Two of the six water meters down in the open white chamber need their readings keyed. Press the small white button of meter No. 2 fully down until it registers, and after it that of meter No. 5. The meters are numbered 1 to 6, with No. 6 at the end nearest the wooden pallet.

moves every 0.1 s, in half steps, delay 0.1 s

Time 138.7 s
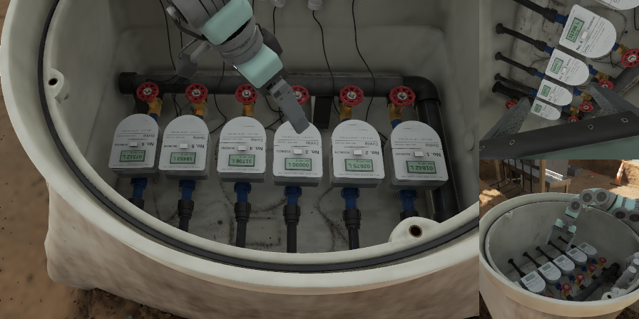C564 R509635338538592494450526583110e451571388

hold
B505498502
B516494507
B531488512
B543484517
B549482520
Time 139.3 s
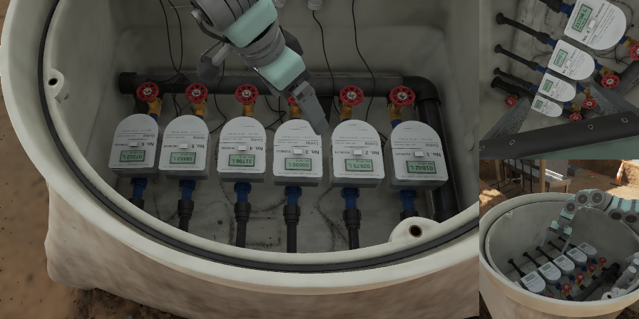C564 R524635335538592495447526581110e464571384

B548482519
B540485516
B528490512
B513495506
hold
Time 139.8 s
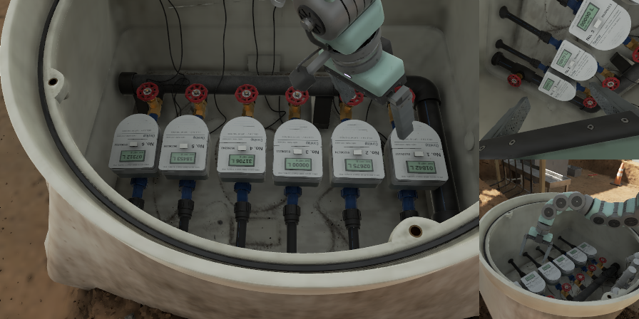C564 R549635333538592497443526578110e486571378

hold
hold
hold
hold
hold
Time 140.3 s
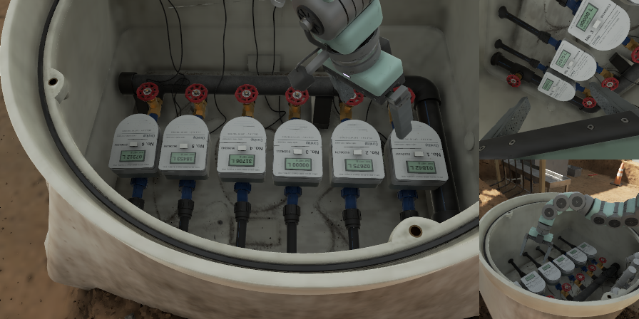C564 R547635333538592497443526578110e485571378

hold
hold
R509498513493498504460
R519500523486494508460
R523504531480490511460
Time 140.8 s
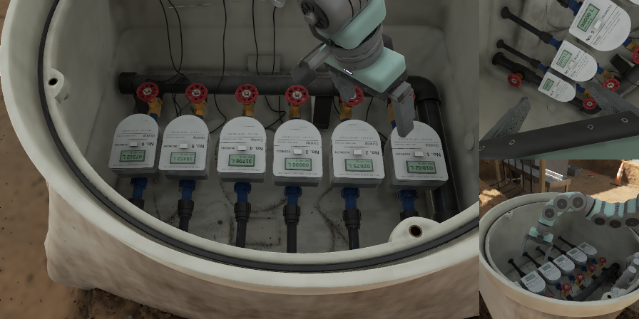C564 R550635336535593492440529575110e486571381

R518506519476488512500
R511510503473488512500
R506520495473490512460
R497534491474488513460
R493542487471488513460
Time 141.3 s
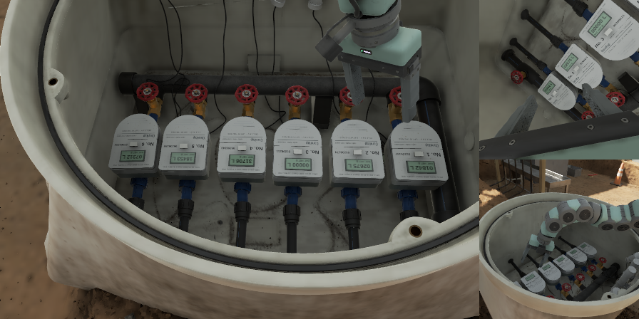C564 R552640337526593475430537561075e488573388

R493554484471488513460
R496562484473488512460
R495570488476490512460
R496566493478492509460
R496556498488496505461
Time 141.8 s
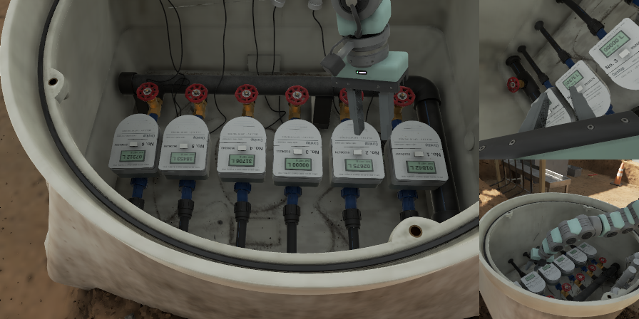C564 R551656333520588456420540544030e490580394

R499540499496498501500
R499524499
hold
R501500501
hold
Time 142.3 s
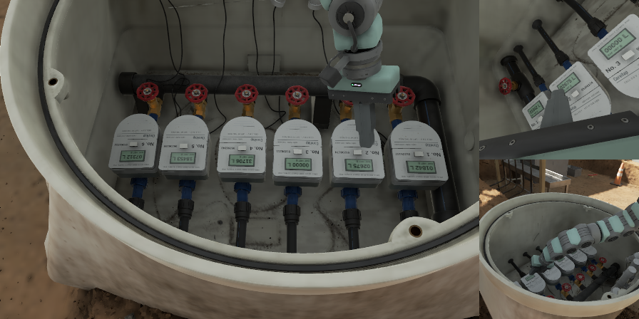C564 R551662333519587454419541543000e491582395

R500504500
R500522500
R500540500
R497548500
R500542500
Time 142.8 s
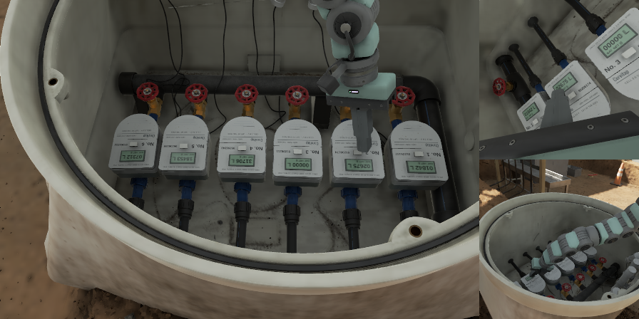C564 R551670333520587454419541543000e493584395

R500534500
R499522501
R499514501
R497510500
hold
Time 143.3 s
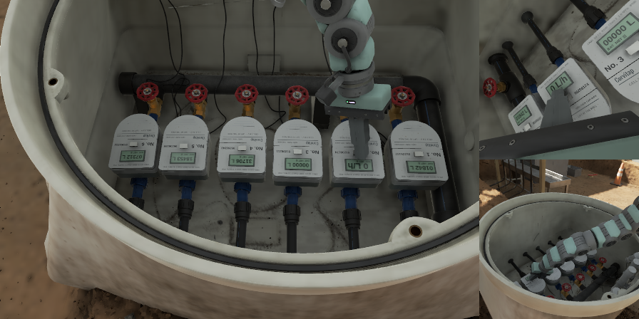C564 R551674333520587454419541543000e496586396

hold
R497506500
R497508500
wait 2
R497498500
R496488501
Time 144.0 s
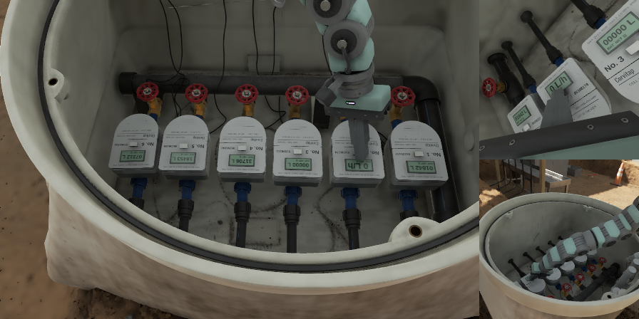C564 R551674333520587454419541543000e496586396

R487476501e476490495
R474468502e461486493
R443466504504496510500
R412472508506494521500
R396480509509492524500
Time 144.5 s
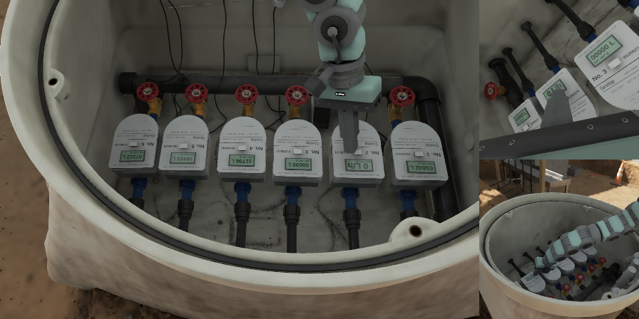C564 R536666334512590458415531542000e485581394

R389490510509494524500
R391492509508494523500
R389496510506494521500
R388498509508496520500
R389498508508496520500e444472490
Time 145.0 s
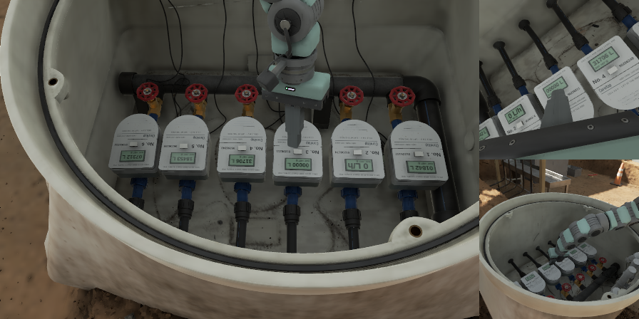C564 R507665337497593464408512539000e468575392

R391498509508494520500e444472490
R389500510508494520500e448474494
R389502510508496520500e455478498
R391504509508496520500e458478499
R391506509508494523500e462480497
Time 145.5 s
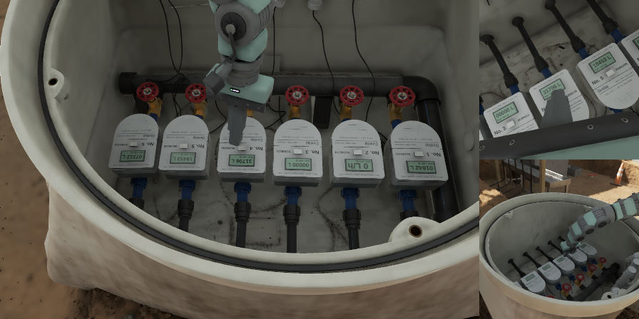C564 R481665339483594470406494534000e454568391

R392508510509494524500e470486495
R406510508509494524500e482494492
R423514506508494523500
R445520505505496517500
R463524504504498510500
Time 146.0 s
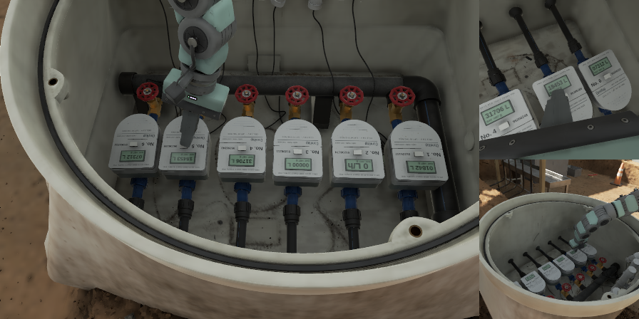C564 R456669341466591475408473528000e449568390

R484526504
R499524499
R501522499
R500518500
R500512500
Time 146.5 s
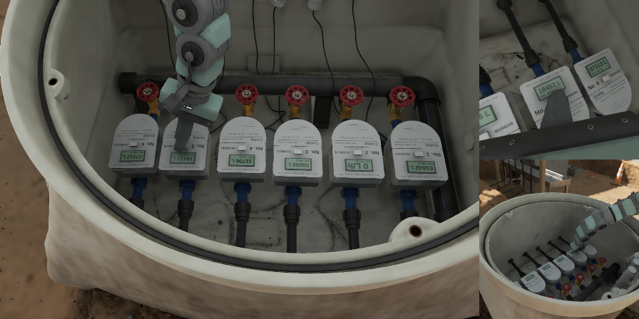C564 R455675341465590475408472527000e451572390

R500508500
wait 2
R500496500
R500484500
R504466499
R513448496499500499540
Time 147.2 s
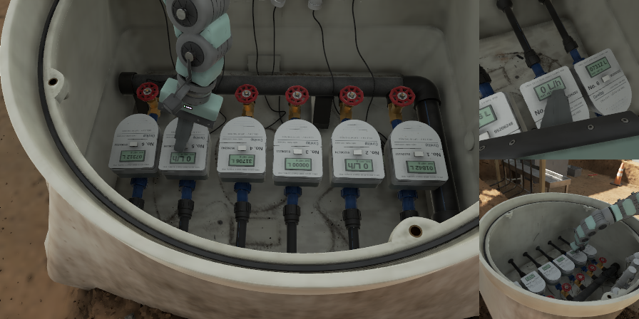C564 R455672342465591476408472527000e450570390

R536434488496502496540
R560424479492506491540e510470502
R579428470489508488540e524482499
R590438462488508487540
R595448458488508487540
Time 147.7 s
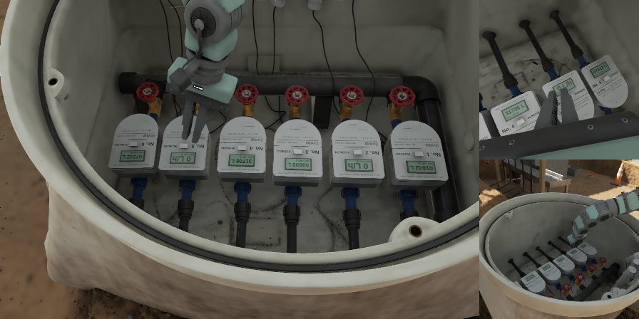C564 R469655337470591471407480532018e454563389

R595452455488508487540
R595450449486508485540
R594448445485508484540
R583442442484510482540
R574436439482510481540
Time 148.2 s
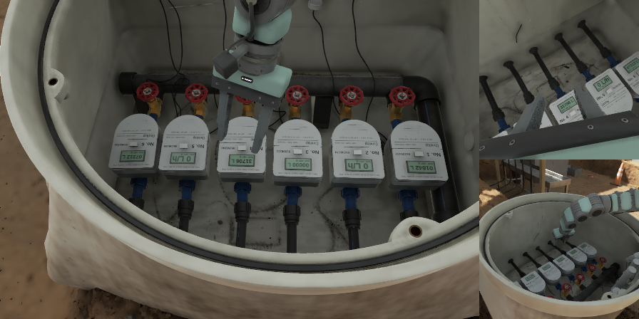C564 R494641323480590461409498541063e466562382

R559430434478512479540e519482477
R548422431478512477533
R531412430477512475500
R514406433475514474500
R494404438475516474500
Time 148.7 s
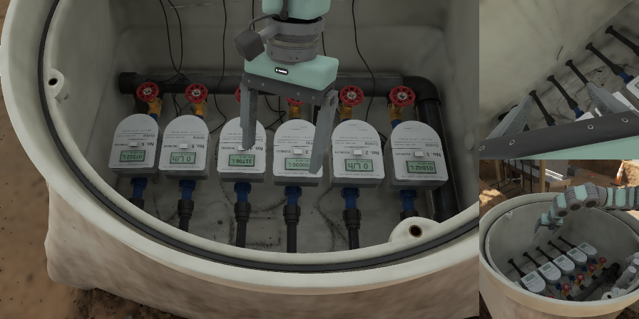C564 R508619305493584446416525549108e467557378

R481404438475514474500
R472402441473514474500e457478510
R461402446473514474500
R451404453474514475500
R451408456475514474500
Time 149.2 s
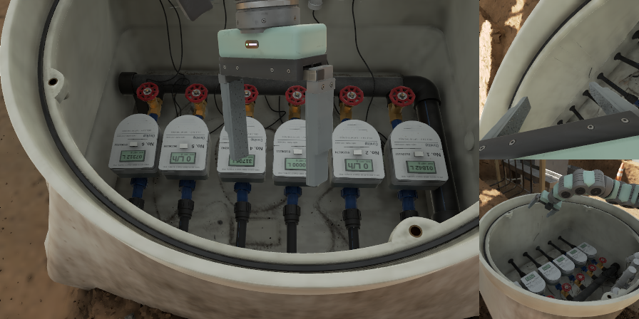C564 R501593290503570429433554551110e457552380

R455426463480512478500e461488517
R463446475484508485500e466484513
R479472487489504491500e478490509
R494490497e491498505
hold
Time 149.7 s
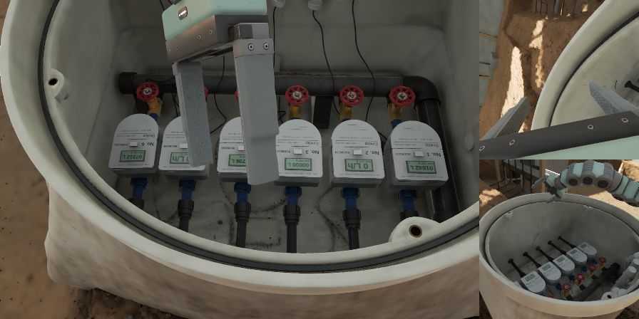C564 R492578283507559419446570547110e451549382

hold
hold
hold
hold
hold
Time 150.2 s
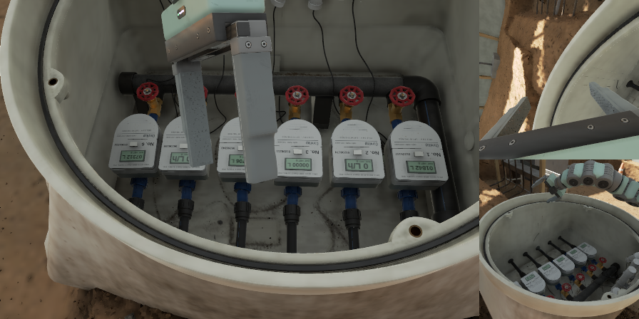C564 R492578283507558419446570546110e451549383

hold
hold
hold
hold
hold
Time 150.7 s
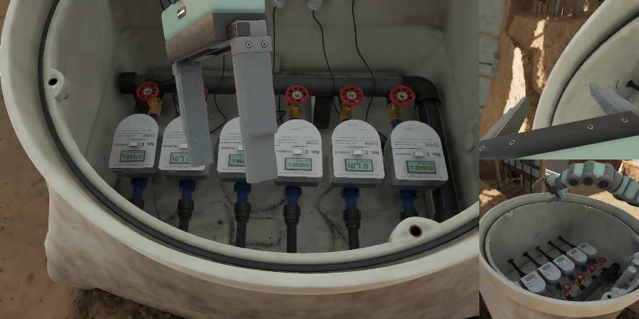C564 R492578283507558419446570546110e451549383

done
